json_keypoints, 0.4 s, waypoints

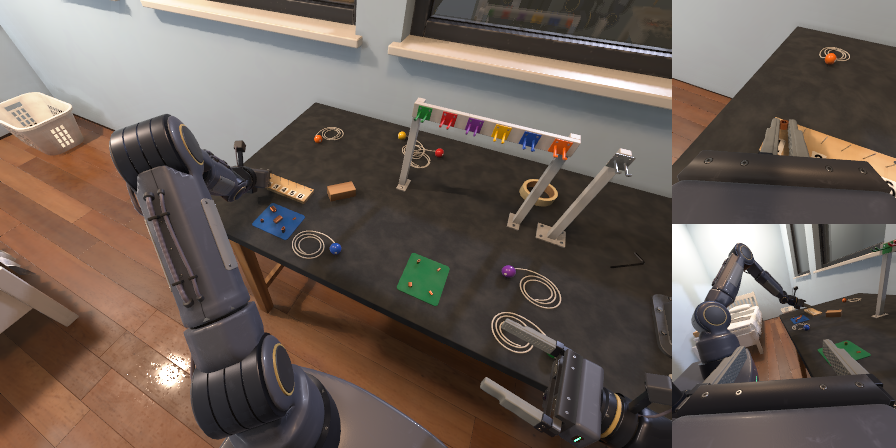R 297 -106 156, 11 99 -7, 98 -12 -14, 110. L 550 613 34, 80 29 -53, 34 -94 0, 12. Base. Camera 39 40 639, 56 33 -76, 51 -86 0
{"right": {"points": [283.8, -225.4, 164.3, 232.8, -98.8, 165.1, 360.6, -113.9, 146.5]}, "left": {"points": [454.6, 578.0, 97.6, 555.9, 597.5, 34.1, 545.0, 627.6, 34.2]}, "base": [0.0, 0.0, 0.000]}

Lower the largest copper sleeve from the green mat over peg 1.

{"right": {"points": [283.8, -225.3, 164.2, 232.8, -98.7, 165.0, 360.6, -113.8, 146.6]}, "left": {"points": [457.8, 579.9, 96.3, 553.8, 603.5, 27.5, 547.0, 622.3, 27.4]}, "base": [0.1, 0.3, 0.000]}
